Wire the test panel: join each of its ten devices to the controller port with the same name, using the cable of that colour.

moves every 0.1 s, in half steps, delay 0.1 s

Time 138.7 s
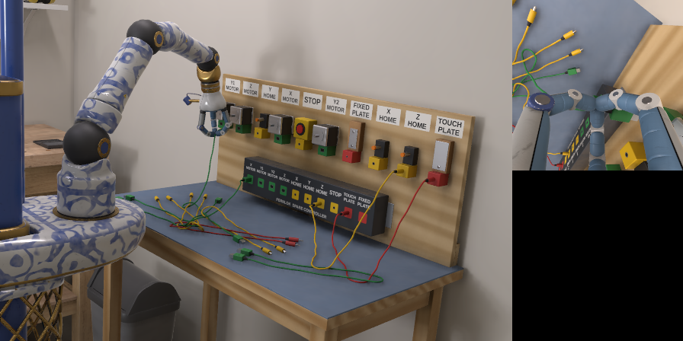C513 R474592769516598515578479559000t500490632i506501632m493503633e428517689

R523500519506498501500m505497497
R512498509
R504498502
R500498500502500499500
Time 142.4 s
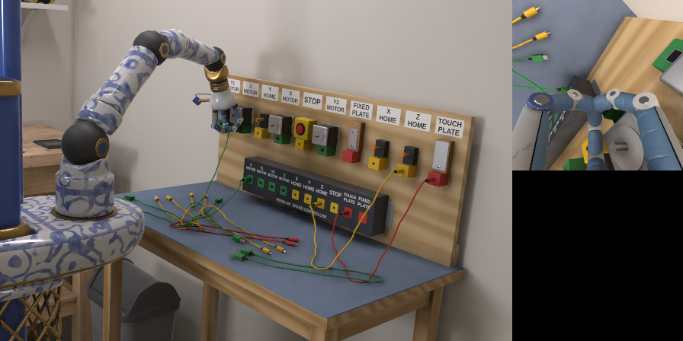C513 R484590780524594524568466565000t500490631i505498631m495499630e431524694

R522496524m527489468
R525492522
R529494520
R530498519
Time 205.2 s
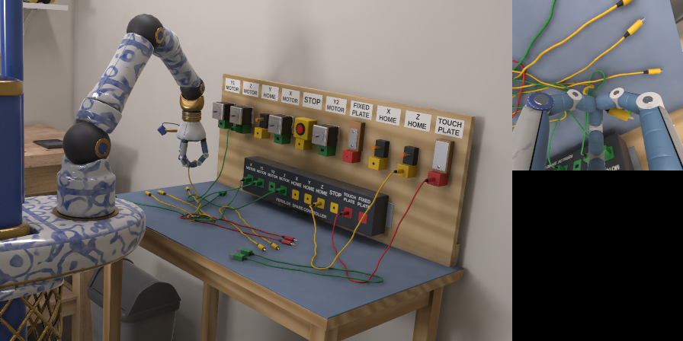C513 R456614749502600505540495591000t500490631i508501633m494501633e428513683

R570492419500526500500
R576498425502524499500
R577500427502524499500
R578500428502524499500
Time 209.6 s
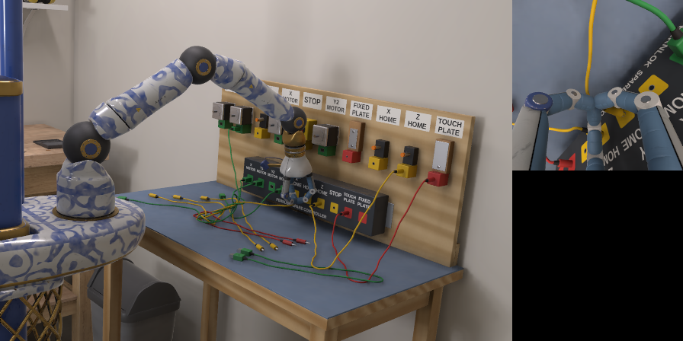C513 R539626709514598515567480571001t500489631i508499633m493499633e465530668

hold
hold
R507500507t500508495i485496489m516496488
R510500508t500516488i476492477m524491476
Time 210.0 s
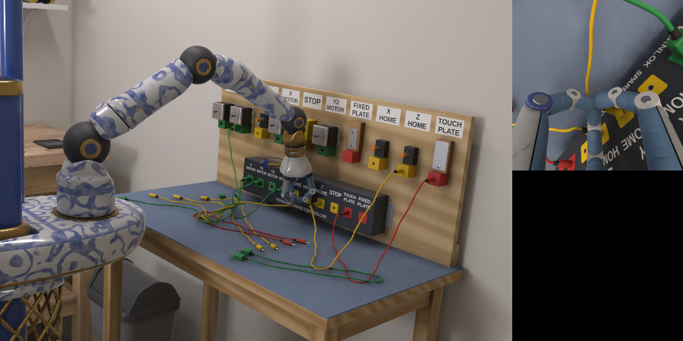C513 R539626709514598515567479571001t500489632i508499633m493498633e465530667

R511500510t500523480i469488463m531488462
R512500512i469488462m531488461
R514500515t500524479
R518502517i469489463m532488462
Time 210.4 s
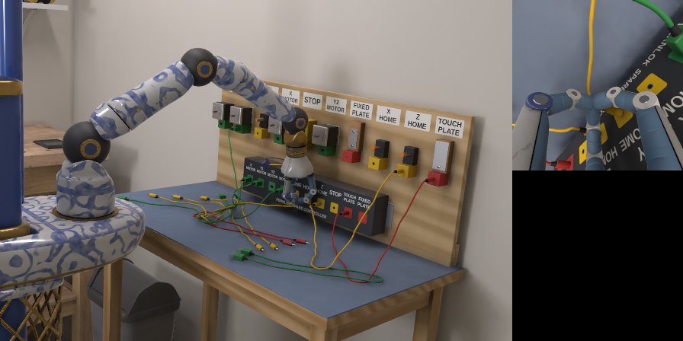C513 R540626710514598515567480571001t500489632i507497632m494497633e466531668

R517500520
R514500519
R517496520t500525478m532489461
R519494519
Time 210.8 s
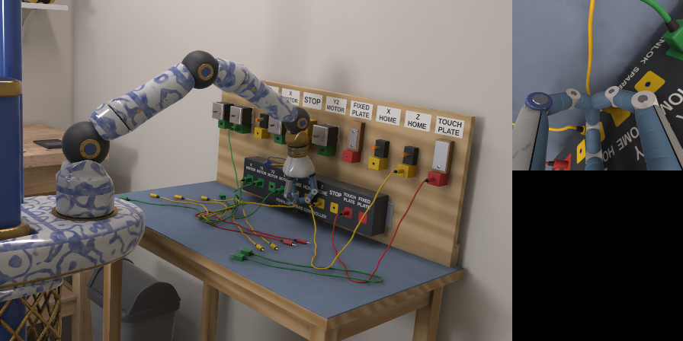C513 R541626711513598515567480571003t500488633i507495632m494496633e466533669

R520496518
R522500517
R522504520t500524480i470493469m530491466
R520506521t500522482i472494473m528492470
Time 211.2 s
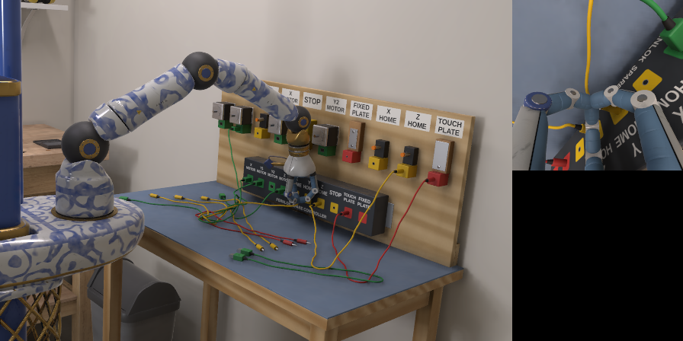C513 R541625711513598515567480571004t500487633i507494631m494495633e467534669

R514504515t500520485i474496477m526494474
R505502509t500519487i477497481m524495478
R499502503t500516490i479499485m521497483
R497502499t500514492i482500488m519498486
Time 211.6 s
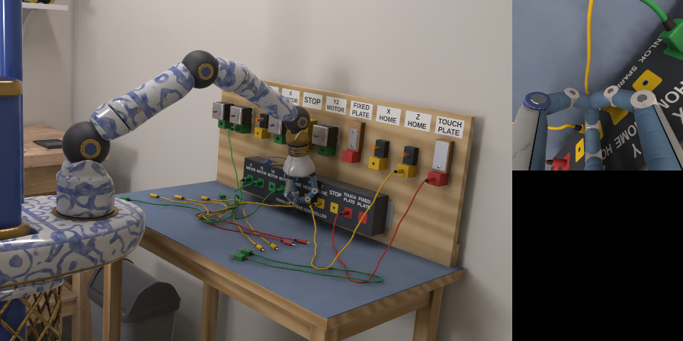C513 R541626711514598515567479571004t500487633i507494632m494495633e466533669

Rt500514491i482499487m519497485
Rt500514490i481498485m520496483
Rt500514490i480497485m521495483
Ri479496484m521494482
R501500502t500515489i479496483m522494481
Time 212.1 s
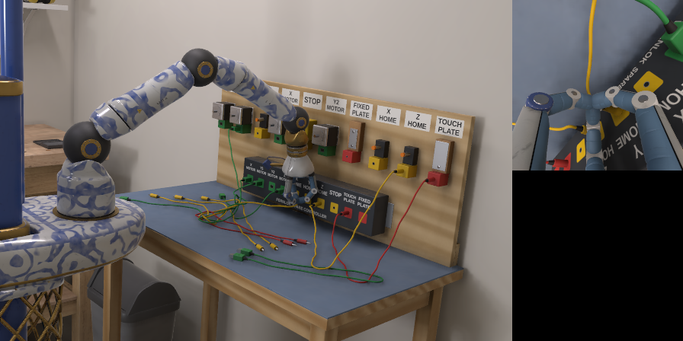C513 R540626711514598515567479571002t500488633i507496632m494497633e466531668

R494500494i478496482m522494480
R488500488t500516488i478495482m523493480
R489500490i477494480m524492478
Rt500516486m525491477
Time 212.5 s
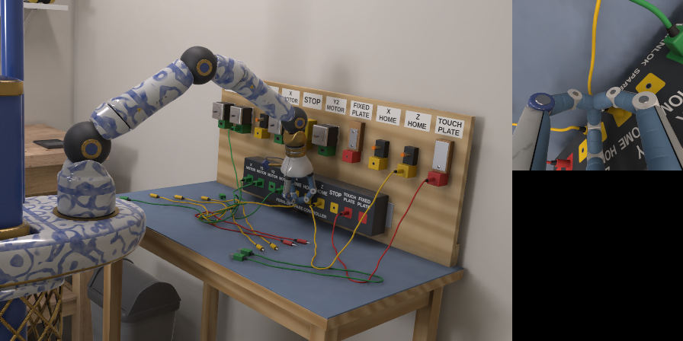C513 R539626710515598516567479571000t500490633i507498633m494499634e465530667

Rt500516486i476492478m525490476
Rt500517486i475492478m526490476
Ri476490478m525489476
Rt500511490i483494485m519493483
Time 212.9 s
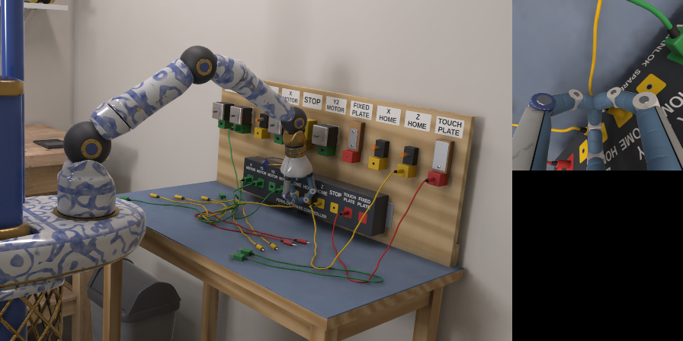C513 R539626710514598516567479571000t500491634i507498633m494499634e465530667

Rt500501495i497502494m504501493
Rt500493499i507507499m493507498
Rt500492499i508508500m491509499
Ri507508502
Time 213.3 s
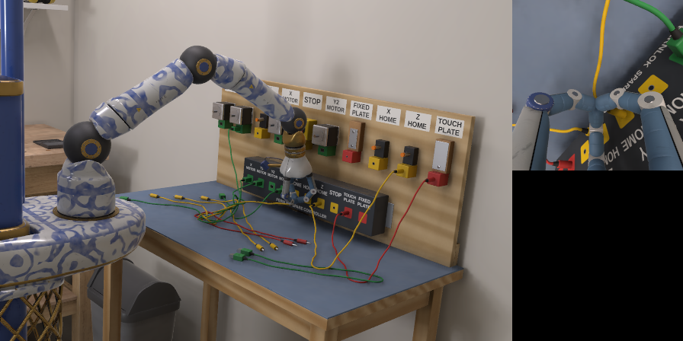C513 R539626709514598515567479571004t500488632i509502631m492503631e465530667

Ri504505501m495504501
Ri501502501m499501501
hold
hold
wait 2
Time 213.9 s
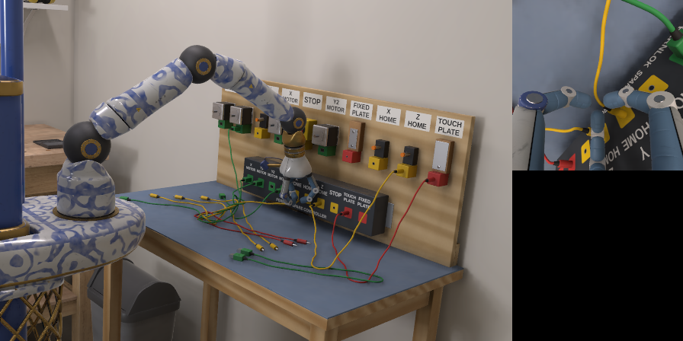C513 R539626709514598516567479571018t500483632i515508633m486508633e464529667

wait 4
R493486493
R483472484
R470462474
R459458464
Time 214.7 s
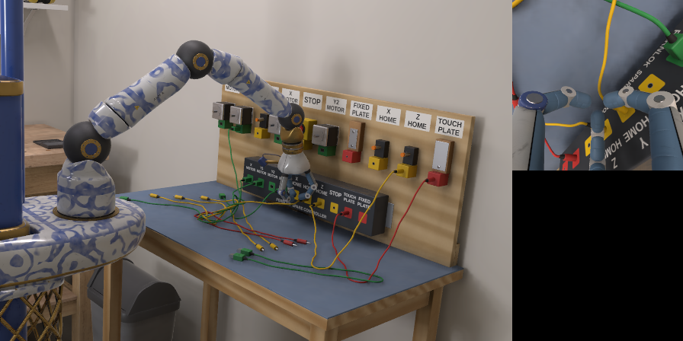C513 R536622707514598516567479571017t500483632i514508633m486508633e463526666

R445458449
R435464441
R437474443
R445484449
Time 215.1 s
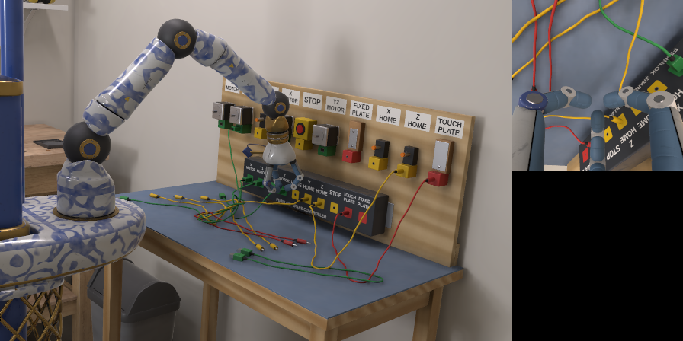C513 R524614696515598516567478571017t500483632i514508633m486508633e452514658

R459490460
R470494471
R484496486
hold
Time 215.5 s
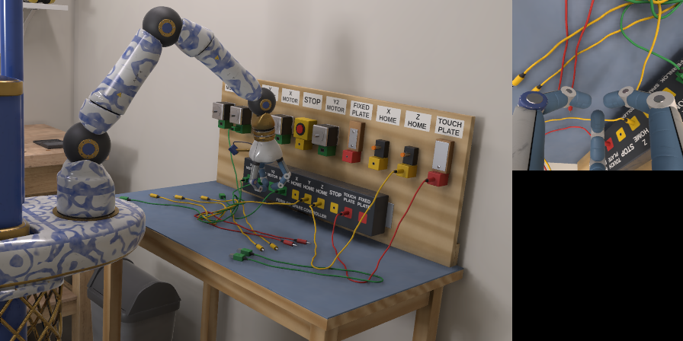C513 R516612689515598516567478571017t500483632i514508633m486508633e444507653

hold
hold
hold
B500494500
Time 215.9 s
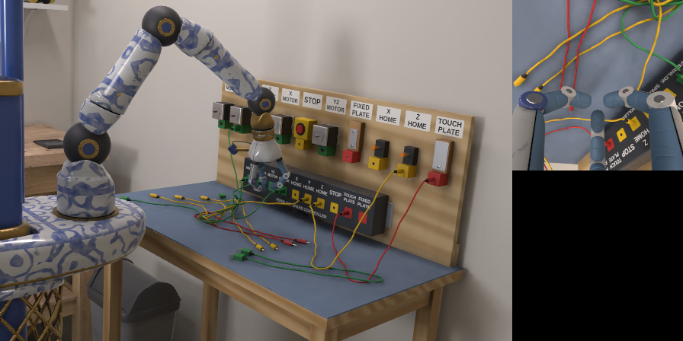C513 R516612689514598516567479571017t500483632i514508633m486508633e443507653

B500483500
B500470500
B500461500
B499455500
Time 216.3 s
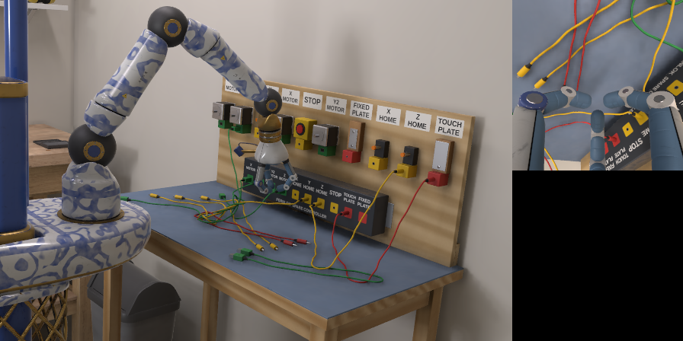C513 R521612682514598515567479571017t500483632i514508633m486508633e448507648

B499453500
B500454500
B500459500
B500467500
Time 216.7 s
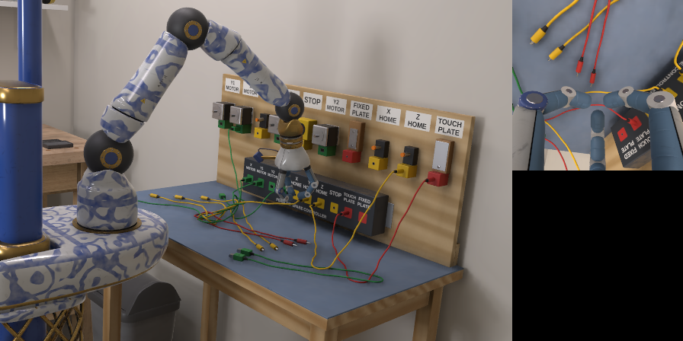C513 R535612667514598516567479571017t500483632i514508633m486508633e461507633

B500479500
hold
hold
hold
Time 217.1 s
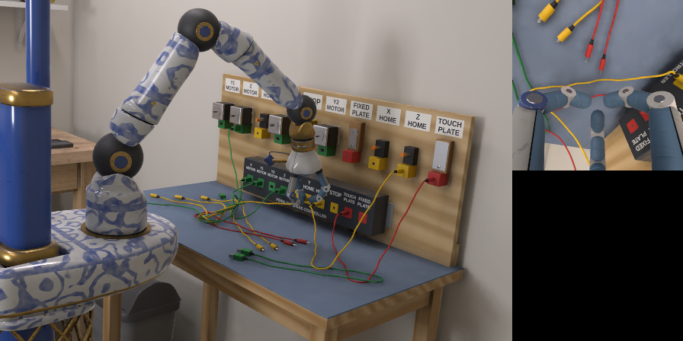C513 R540612662514598516567479571017t500483632i514508633m486508633e468507626

hold
hold
R500500500
hold
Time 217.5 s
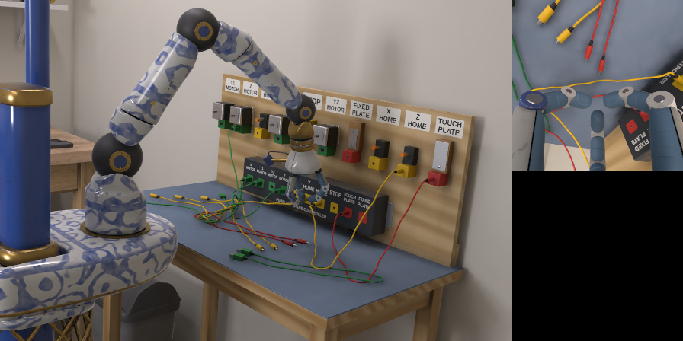C513 R540612662514598515567479571017t500483632i514508633m486508633e468507626

hold
R498506504497518502500
R495512510496536505500
R492516514495550508500
